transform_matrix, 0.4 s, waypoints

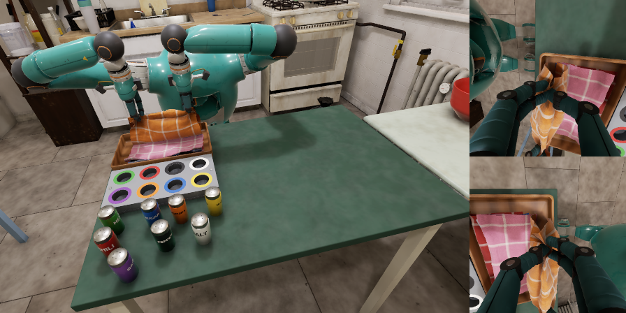R 351 -223 110, -21 -1 -98, -98 0 21, 0, tips 0 -5 146, 12 5 147, -12 5 148. L 362 -54 112, -20 -1 -98, 98 1 -20, 0, tips 0 3 141, 12 -7 144, -12 -7 145. Base. Camera 1128 -37 480, -78 13 -61, 21 97 -6
right matrix: 0.000 -0.978 -0.210 0.351 -1.000 0.001 -0.006 -0.223 0.006 0.210 -0.978 0.110; gripper: 0.000; thumb: 0.000 -0.005 0.146; index: 0.012 0.005 0.147; middle: -0.012 0.005 0.148
left matrix: -0.007 0.979 -0.205 0.362 1.000 0.006 -0.006 -0.054 -0.005 -0.205 -0.979 0.112; gripper: 0.000; thumb: 0.000 0.003 0.141; index: 0.012 -0.007 0.144; middle: -0.012 -0.007 0.145
base: 0.000 0.000 0.000

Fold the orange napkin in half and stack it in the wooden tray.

right matrix: 0.000 -0.968 -0.249 0.367 -1.000 0.002 -0.009 -0.222 0.009 0.249 -0.968 0.095; thumb: 0.000 0.026 0.125; index: 0.012 -0.019 0.133; middle: -0.012 -0.022 0.132
left matrix: -0.004 0.969 -0.248 0.379 1.000 0.003 -0.007 -0.053 -0.006 -0.248 -0.969 0.096; thumb: 0.000 -0.016 0.129; index: 0.012 0.012 0.135; middle: -0.012 0.012 0.135
